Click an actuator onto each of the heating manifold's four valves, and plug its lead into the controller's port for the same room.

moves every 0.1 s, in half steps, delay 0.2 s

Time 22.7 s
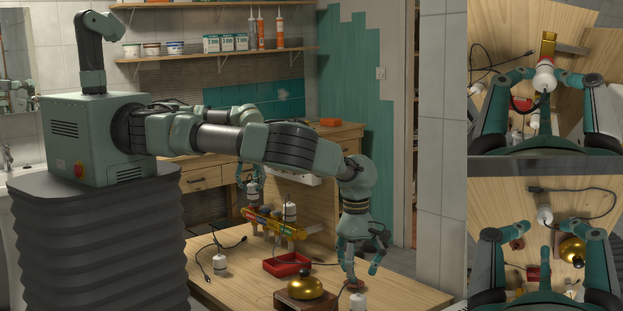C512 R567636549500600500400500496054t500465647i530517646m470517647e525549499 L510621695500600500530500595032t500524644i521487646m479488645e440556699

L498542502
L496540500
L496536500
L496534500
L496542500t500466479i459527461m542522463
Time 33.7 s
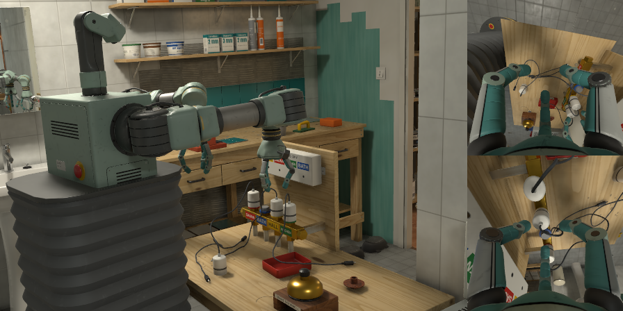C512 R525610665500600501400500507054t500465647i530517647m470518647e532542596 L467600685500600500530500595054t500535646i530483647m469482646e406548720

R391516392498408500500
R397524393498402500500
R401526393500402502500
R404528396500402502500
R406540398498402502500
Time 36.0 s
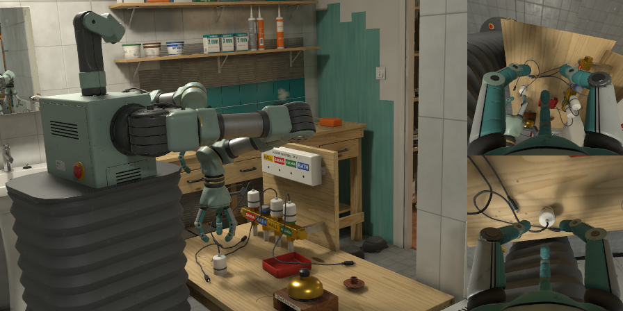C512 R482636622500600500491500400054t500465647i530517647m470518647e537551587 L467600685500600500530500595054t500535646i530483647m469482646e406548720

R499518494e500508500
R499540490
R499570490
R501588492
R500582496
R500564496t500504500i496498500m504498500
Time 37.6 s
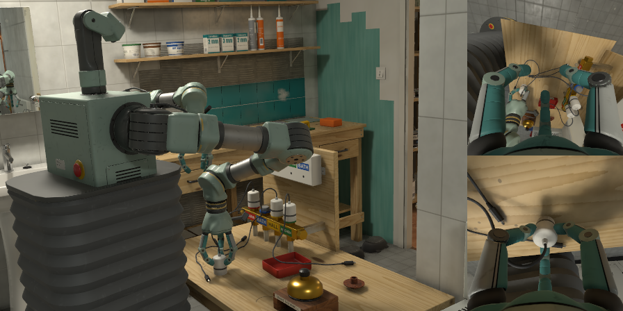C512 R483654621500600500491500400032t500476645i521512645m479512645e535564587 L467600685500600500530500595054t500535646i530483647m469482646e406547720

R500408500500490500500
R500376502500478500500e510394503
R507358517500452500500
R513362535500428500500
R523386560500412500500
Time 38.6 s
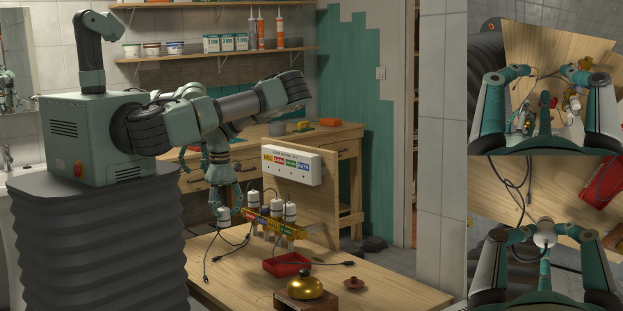C512 R488620633500600500551500414032t500477645i521512645m479512645e534530590 L467600685500600500530500595054t500535646i530483647m469482646e406547720

R542480596500402500500
R542480596502402500500
R546482598502402500500
R554486599502400500500
R566492598502400500500
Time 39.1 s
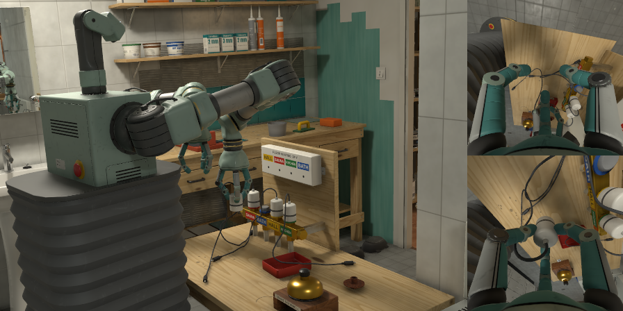C512 R497616654500600499595500468032t500477645i521512645m479512645e528525599 L467600685500600500530500595054t500535646i530483647m469482646e406547720

R578498595502402500500
R587508586502414498500
R584518571502430498500t500534478
R562526547502456498500
R536528523
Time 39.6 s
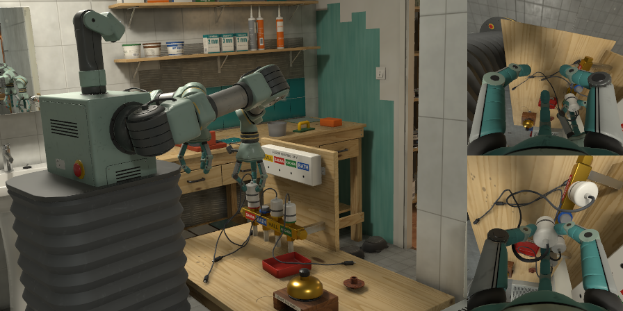C512 R511615675499600500593501536032t500477645i521512645m479512645e521529610 L467600685500600500530500595054t500535646i530483647m469482646e406547720

R513522507500492498500
hold
hold
R498496496
hold
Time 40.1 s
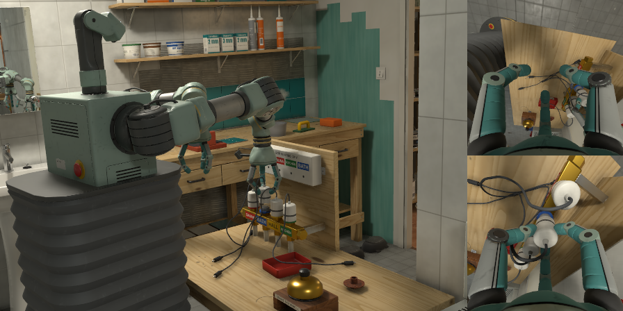C512 R520620682500600500584500554032t500477645i521512645m479512645e518536615 L467600685500600500530500595054t500535646i530483647m469482646e406547720

hold
R501510494
R501524494
R501536492
R500540496
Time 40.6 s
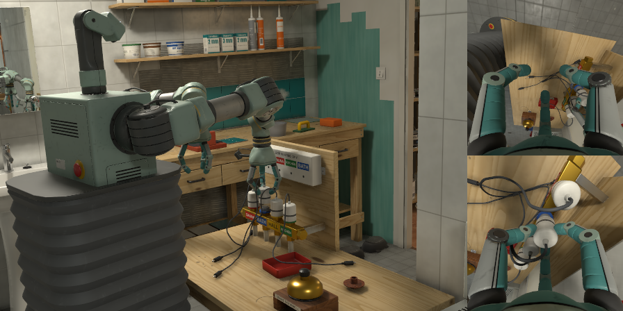C512 R520621682500600500584500554032t500477645i521512645m479512645e518536615 L467600685500600500530500595054t500535646i530483647m469482646e406547720

R498538496
R498536496
R500532496
R501540494
R500540496
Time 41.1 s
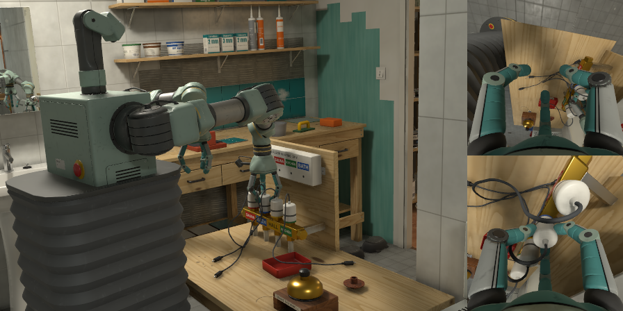C512 R520627681500600500584500554032t500476645i521512645m479512645e518541616 L466600685500600500530500595054t500535646i530483647m469482646e406547720

hold
hold
R501538494
hold
hold
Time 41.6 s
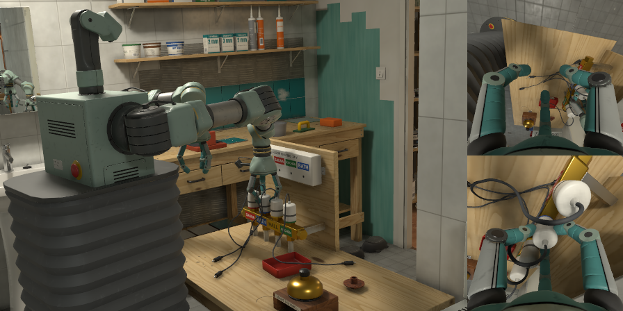C512 R520628682501600501584499554032t500476644i521511644m479511644e518543616 L466599685500600500530500595054t500535646i530483647m469482646e406548720

R499514494
R498494496
R498490496
hold
hold
Rt500536477i459477464m542477463
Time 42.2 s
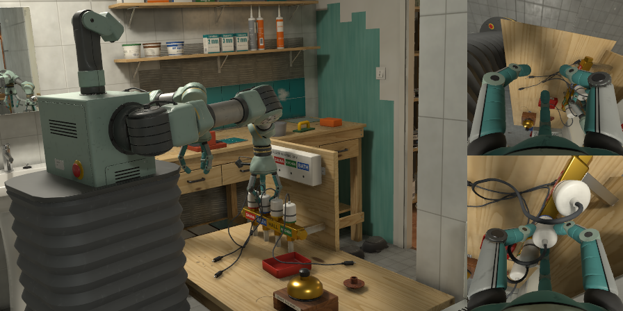C512 R520628682500600499584500554032t500475644i521511644m479511644e518542616 L467600686500600500530500595054t500535646i530483647m469482646e406548720

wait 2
R498498496t500531482i462479470m538479470
R498502496t500522489i472484482m528484482
Rt500508497i489494496m511494496
Rt500499500i500500501m500500501
Rt500498500i501501500m499501500
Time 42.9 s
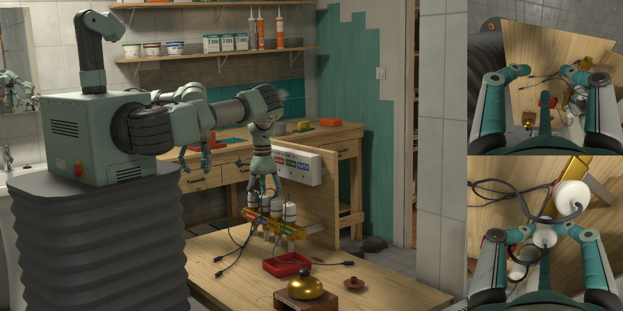C512 R520628682500600500584500554032t500475644i521511645m479511645e518541616 L467600685500600500530500595054t500535646i530483647m469482646e406547720

Rt500498500i502501500m498501500
Rt500497500i503501499m497502499
Rt500494501i506504500m494504500
Ri505504501
Rt500496501m496503501
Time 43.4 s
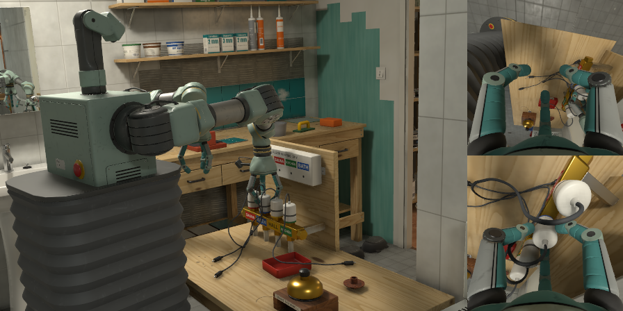C512 R520628681501600500584500554039t500472645i524513645m476513646e518542616 L467600685500600500530500595054t500535646i530483647m469482646e406547720

Rt500498501
R498492498
R500468498
R498434496t500499500i502501500m499501500
R489398489500506500500
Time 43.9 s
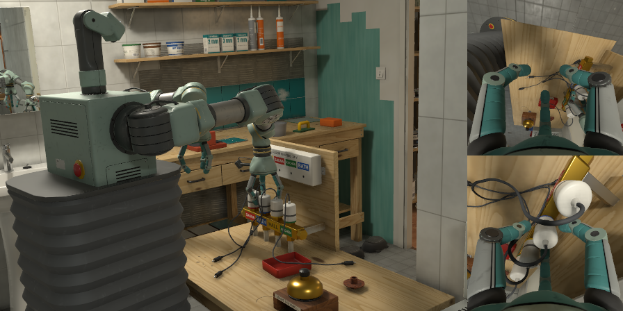C512 R520628681500600500584500554052t500466646i529517646m471517646e518542616 L467600685500600500530500595054t500535646i530483647m469482646e406547720

R474380480500518500500
R455402462500546500500
R440440447500572502500
R446476431500592502500
R458492424500600502500
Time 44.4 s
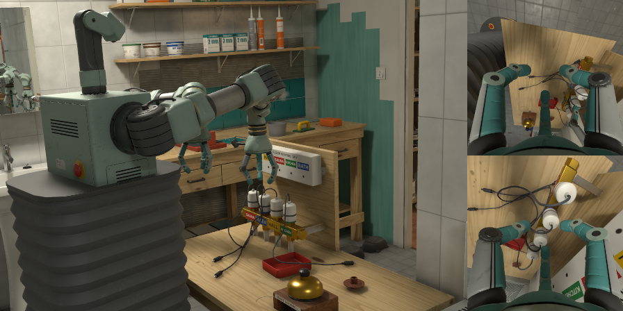C512 R515609678501600500591499541055t500465646i531518646m470518646e519528612 L467600685500600500530500595054t500535646i530483647m469482646e406547720

R479498420500604500500
R487500421500604500500
R494502423500602500500e526484450
R498502426500602500500e526490450
R500502428500602500500e526496450
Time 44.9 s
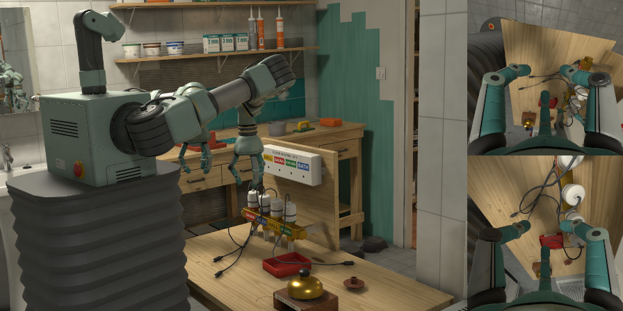C512 R508608663500600500596500471055t500465646i531518646m470518646e525522601 L467600685500600500530500595054t500535646i530483647m469482646e406547720

R502500430500604500500e526500448
R502502430500604502500
R504502430500602500500
R504502430500602500500
R504502432498602500500
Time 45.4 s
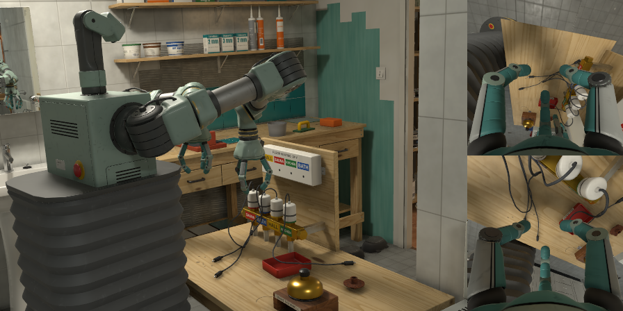C512 R509609649500600500551500414055t500465646i531518646m470518646e531520590 L467600685500600500530500595054t500535646i530483647m469482646e406548720

R504502432500602500500
R502502432500602502500
R502502430500602500500
R502502430500602500500e517510441
R502502428498602500500
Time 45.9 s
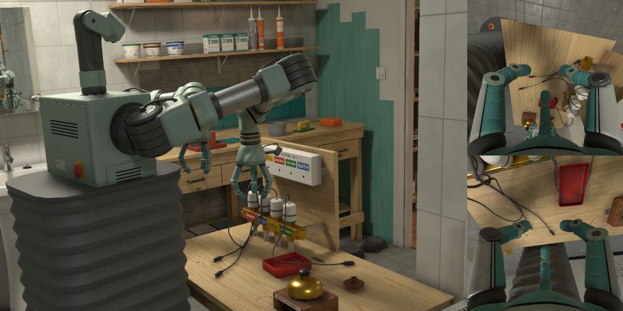C512 R510609635500600500480500402055t500465646i531518646m470518646e536521577 L467600685500600500530500595054t500535646i530483647m469482646e406547720

R504502426498602500500
R503506420500604500500
R503510418500602500500
R503518420500596500500
R502526426500586500500
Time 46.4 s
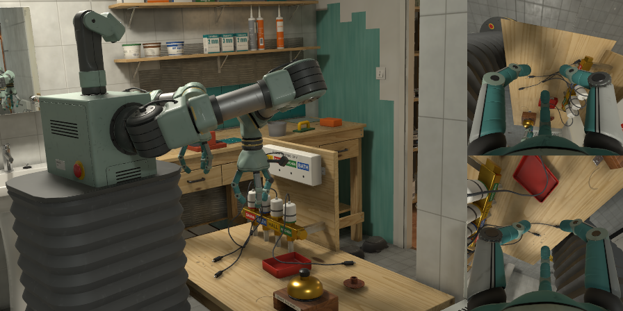C512 R511611619500600500419500441055t500465646i531518646m470518646e540524563 L467600685500600500530500595054t500535646i530483647m469482646e406548720

R501530446500568500500e506532456
R501530466500548500500
R499520486498526500500
R499510494498512500500
hold
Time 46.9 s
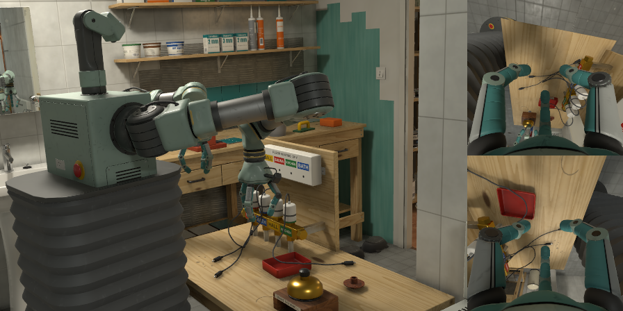C512 R511616607500600501401500490055t500465646i531518646m470518646e542530549 L467600685500600500530500595054t500535646i530483647m469482646e406547720

hold
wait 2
R496498500
Rt500497501i502501501m498501501
Rt500486504i511507504m488506504
Rt500471504i526515504m474515504
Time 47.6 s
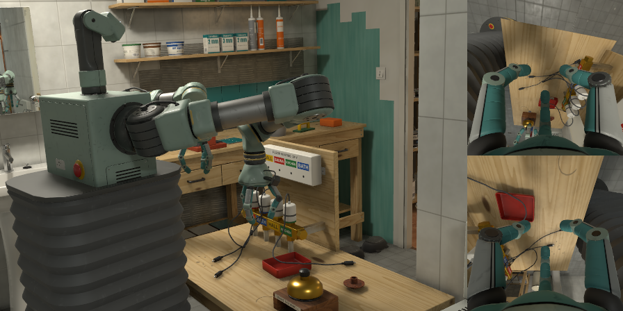C512 R511617607500600500400500493055t500465646i531518646m470518646e542532549 L467600685500600500530500595054t500535646i530483647m469482646e406547720

Rt500466501i534519500m466519500
Rt500471497i528516496m472516496
Rt500481496
hold
hold
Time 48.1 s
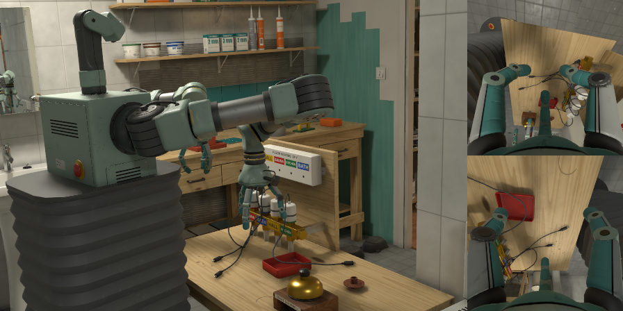C512 R511617607500600500400500493137t500424649i567539648m433538648e542532549 L467600685500600500530500595054t500535646i530483647m469482646e406547720

hold
Rt500502500i499499500m502499500 L509512487500492500500t500499500i499501500m501501500
Rt500513500i491495500m509495500 L520530472500482500500t500496500i496502500m504502500
Ri490494500m510494500 L538554451500466500500
Rt500510500i490495500m510494500 L551570440500452500500t500496500i496502500m504502500
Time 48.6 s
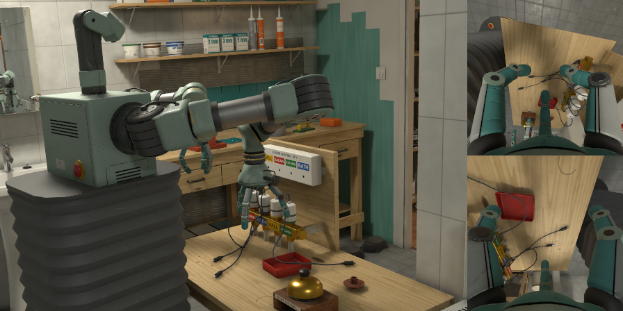C512 R511617607500600500400500493142t500420647i569540647m431540647e542532549 L468601684500600500528500596053t500535646i530483647m470483646e407548720

Rt500506500i491495500m510495500 L558580431500440500500t500496500i496502500m504502500
Rt500505500i490495500m510494500 L560584429500436498500t500496500i496502500m504502500
Rt500505500i491494500m510494500 L558586429500436498500t500499500i497501499m502501499
Rt500506500i491494500m510494500 L556588432500442498500t500496499i493504498m506504498
Rt500507500i491494500m510494500 L545594444500456500500t500499500i498501500m501501500
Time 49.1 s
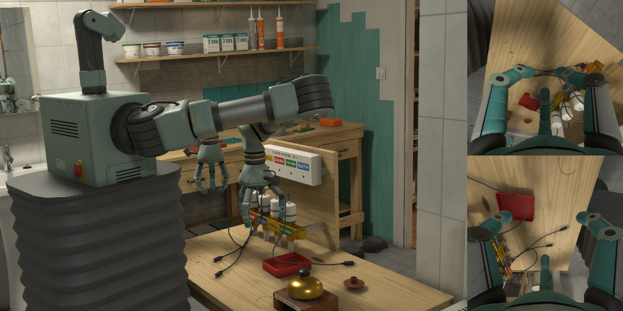C512 R511617607500600500400500493110t500435647i554531647m447531647e542532549 L478614673499600500496500600041t500528646i524486647m475486646e420561712

Rt500508500i490495500m510494499 L534600457500472500500t500496499i496503499m505503499e534564455
Rt500509499i490495496m510494494 L518596475500486498500t500500501i501500500m500500501
Rt500509499i490494492m510494490 L507584489t500501501i503499501m498499501
Rt500509500i489494489m511494488 L498566498e497532488
Rt500511495i489494489m510494491 L496552502e499516494
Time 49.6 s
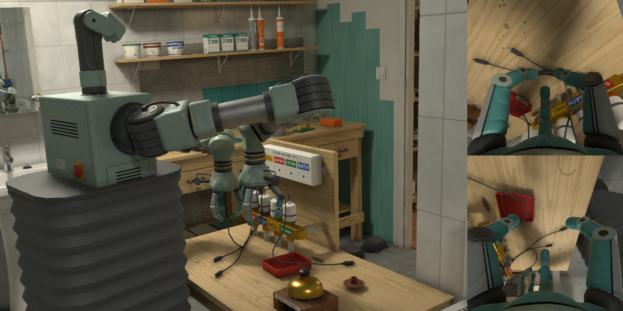C512 R512617606500600500400500493075t500448647i538522645m465520643e542532549 L487637662499600500466500594032t500525646i520489645m480488646e430576702

Rt500512491i490494493m509495495 L496536502
Rt500512489i493496497m502499499 L498524500t500496500i496502500m503502500
Rt500512491m503498500 L498512500t500495500m504502500
Rt500509495 Lt500495500i496502500m504502500
Rt500507498i499499500 Lt500495500i496502500m504502500
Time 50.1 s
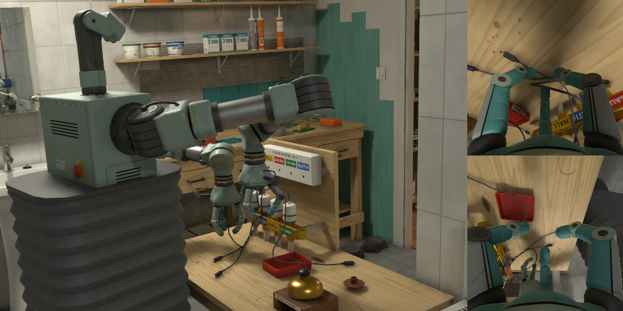C512 R511617607500600500400500493042t500466636i523513633m476513633e542532549 L487646662500600500466500594033t500524647i521488647m479488646e429580700

Rt500502501 Lt500495500i496502500m504502500
Rt500495502i496498498m504498498 Lt500495500i496502500m504502500
Rt500494501i499500500m501500500 Lt500495500i496502500m504502500
Rt500504498 Lt500495500i496503500m504503500
Lt500495500i496503500m504503500
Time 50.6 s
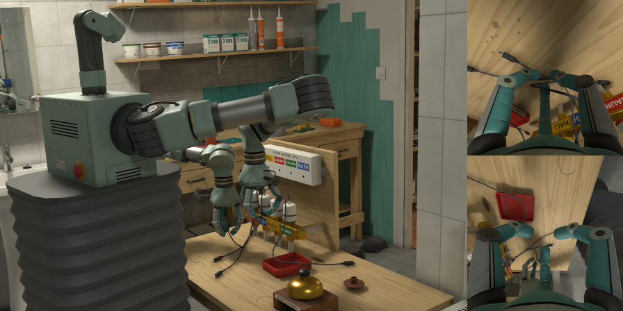C512 R511617607500600500400500493034t500471635i520511632m480511632e542532549 L487647662500600500466500594019t500516647i515491647m485491647e429581700

Lt500495500i495503500m504503500
Ri501500500 Lt500495500i495502500m505502500
Lt500495500i495502500m505502500
Lt500495500i495503500m505503500
Li495503500m505503500
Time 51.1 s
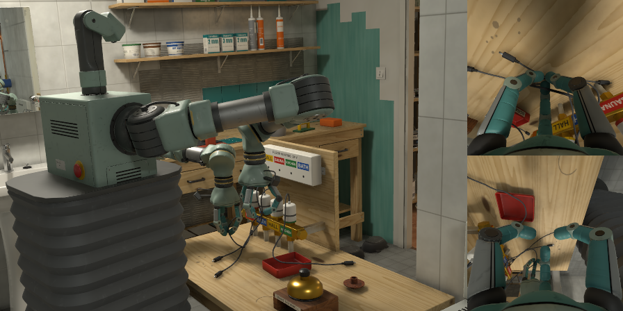C512 R511617607500600500400500493032t500476632i521512632m480512633e542532549 L487647662500600500466500594004t500508647i509495647m491494647e429581700

L496496498t500497498i496503498m504502498
L498488498t500494497i493504496m506504496
L498476496i493504496m506504496
L501454492
L501436488t500493497i492505495m508505496
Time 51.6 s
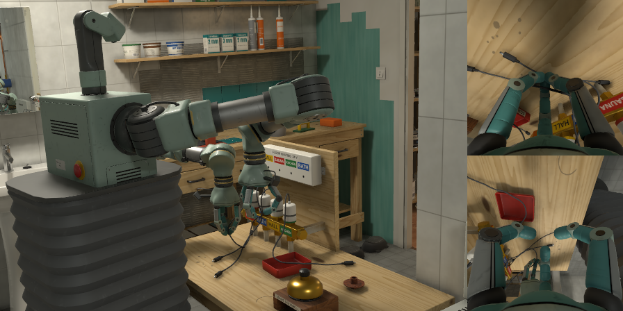C512 R511617607500600500400500493032t500476632i521512632m480512633e542532549 L487646662500600500466500594000t500506647i506496648m493496647e429581700

L501418486t500489495i488508492m512507493
L503408486t500488494i487508491m513508492
L503402488
L503400490
L503398492
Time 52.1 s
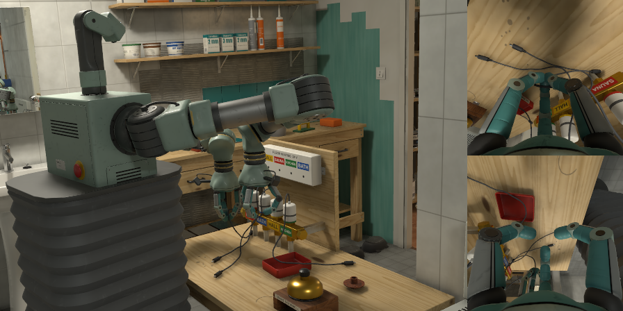C512 R511617607500600500400500493032t500476632i521512632m480512633e542532549 L488632659500600500466500594000t500505647i506496647m494496647e432573702

L504398494
L506400499500508500500
L506400504500520500500
L503402514500536500500
L500404526500550500500
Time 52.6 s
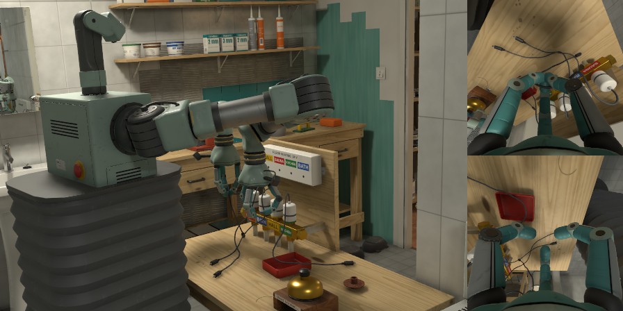C512 R511617607500600500400500493032t500476632i521512632m480512633e542532549 L490611658500600500468500595000t500505647i506496647m494496647e436559703

L495408540500562500500
L490416551500568500500
L485426561500568500500
L482436569500564500500
L482448567500554500500
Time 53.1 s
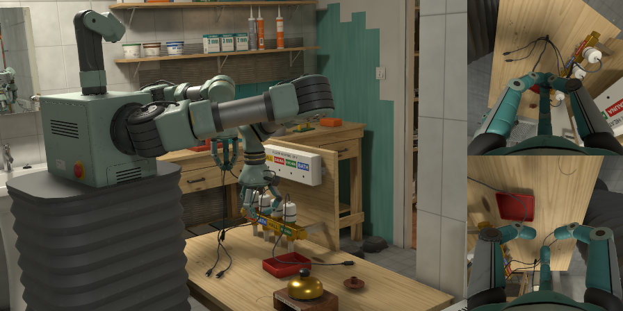C512 R511617607500600500400500493032t500476632i521512632m480512633e542532549 L490593665500600500507500600000t500505647i506496647m494496647e434542705

L483458559500544500500
L486468545500530500500
L489478531500520500500
L493486517
hold
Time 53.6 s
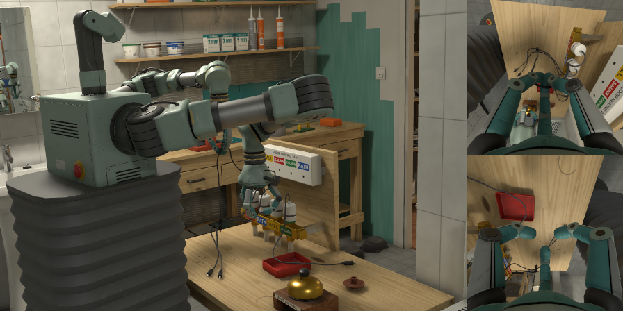C512 R511617607500600500400500493032t500476632i521512632m480512633e542532549 L487583677500600500540500592000t500505647i506496647m494496647e425531709

hold
hold
L498498500
hold
hold
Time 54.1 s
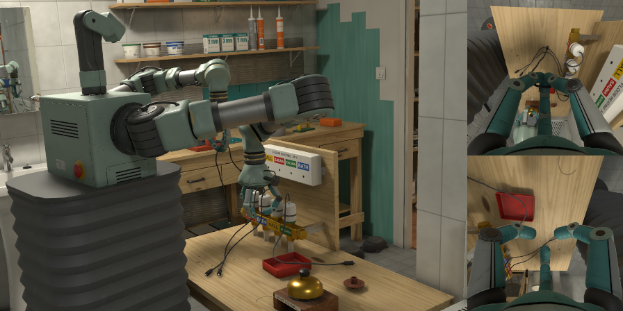C512 R511617607500600500400500493032t500476632i521512632m480512633e542532549 L487582679500600500543500590000t500505647i506496647m494496647e424530710

R496496502
hold
hold
R496498500
hold
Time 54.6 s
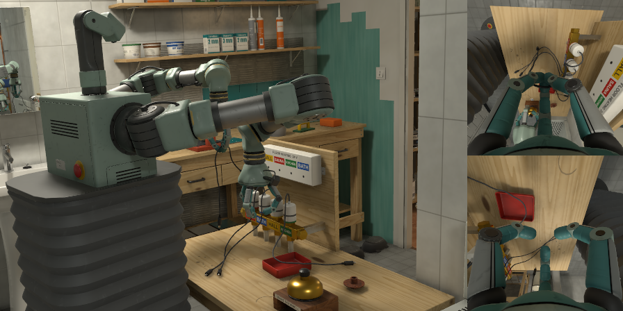C512 R511617607500600500400500493032t500476632i521512632m480512633e542532550 L487582679500600500542500591000t500505647i506496647m494496647e424530710

hold
hold
hold
hold
hold
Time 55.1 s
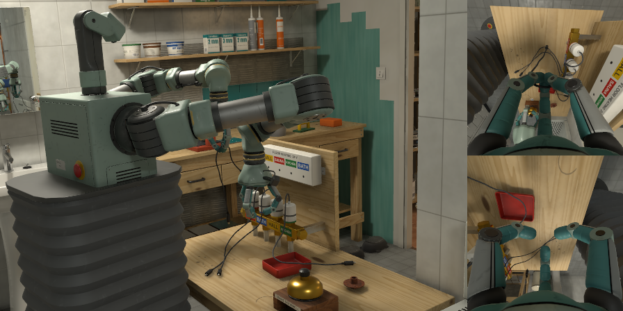C512 R511617607500600500400500493032t500476632i521512632m480512633e542532550 L487582679500600500542500591000t500505647i506496647m494496647e424530710

hold
hold
hold
hold
hold
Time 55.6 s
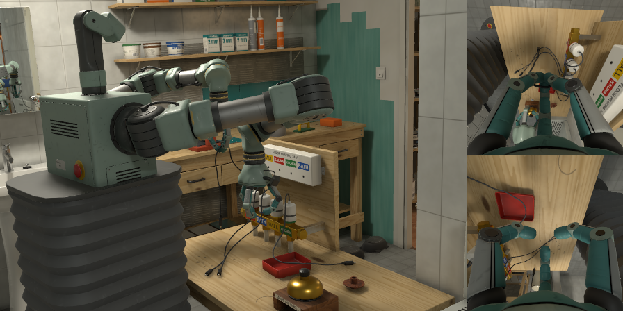C512 R511617607500600500400500493032t500476632i521512632m480512633e542532550 L487582679500600500542500591000t500505647i506496647m494496647e424530710

hold
hold
hold
hold
hold
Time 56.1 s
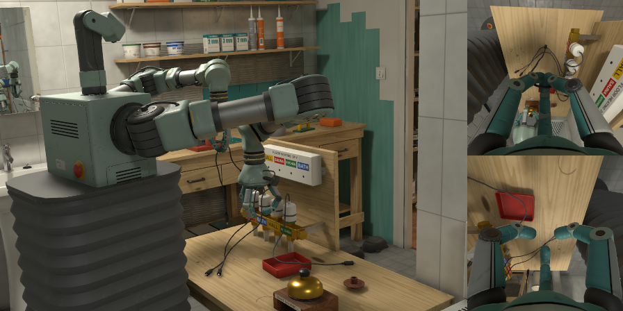C512 R511617607500600500400500493032t500476632i521512632m480512633e542532550 L487582679500600500542500591000t500505647i506496647m494496647e424530710

hold
hold
hold
hold
hold
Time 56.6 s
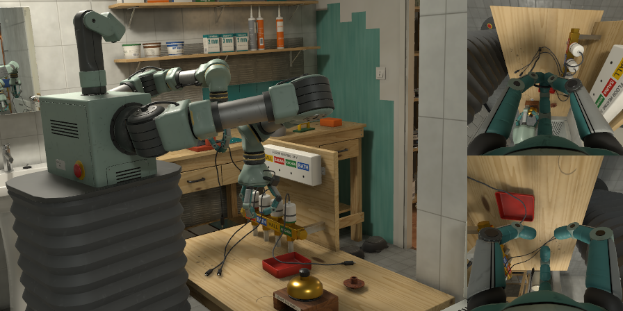C512 R511617607500600500400500493032t500476632i521512632m480512633e542532550 L487582679500600500542500591000t500505647i506496647m494496647e424530710

hold
hold
hold
hold
hold
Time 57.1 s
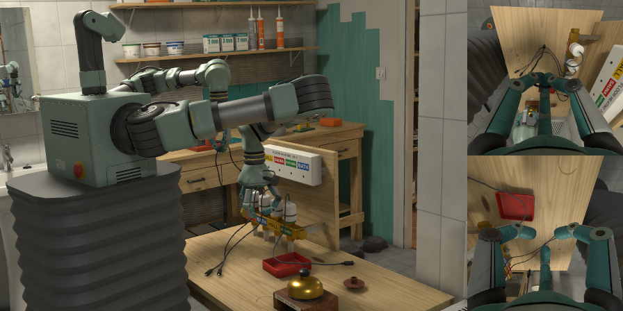C512 R511617607500600500400500493032t500476632i521512632m480512633e542532550 L487582679500600500542500591000t500505647i506496647m494496647e424530710

hold
hold
hold
hold
hold
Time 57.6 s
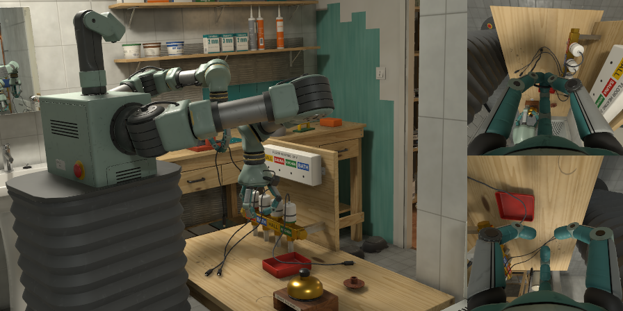C512 R511617607500600500400500493032t500476632i521512632m480512633e542532550 L487582679500600500542500591000t500505647i506496647m494496647e424530710

L486502499
L474508500
L456516500
L440522503
L430528502
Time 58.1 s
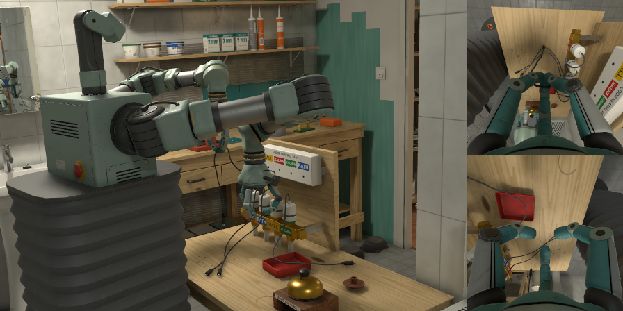C512 R511617607500600500400500493032t500476632i521512632m480512633e542532550 L485583679500600500542500591000t500505647i506496647m494496647e423530711

L424534502
L426542502
L431548504
L443558505
L457564508
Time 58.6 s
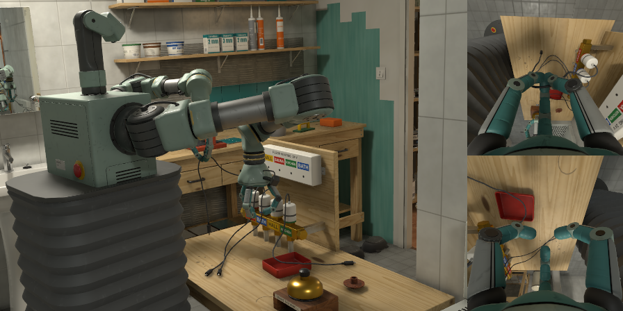C512 R511617607500600500400500493032t500476632i521512632m480512633e542532550 L471590679500600500542500591000t500505647i506496647m494496647e413536716

L481566516
R494498499 L504564526
R476504504500494500500t500502499i497498498m503498498 L523560536
R451514510500488500500t500502500i498499500m501499500 L533560539
R416528517500476500500i498499499m502498499 L535560539
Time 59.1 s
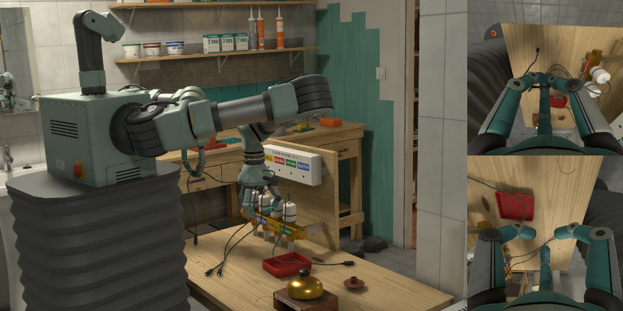C512 R511617607500600500400500493032t500476632i521512632m480512633e542532550 L466604683500600500542500591000t500505647i506496647m494496647e406544720

R392542523500468500500t500503499i496498498m505497498 L533564535
R379562526500460500500t500501500i499500500m501500500 L528568530
R384576524502456500500t500499501i501501502m498501502e478568641 L524570526
R406588518502460500500i502501502m497502502e476574618 L520568522e511532493
R433590510502466500500e477572586 L517560515e515544489
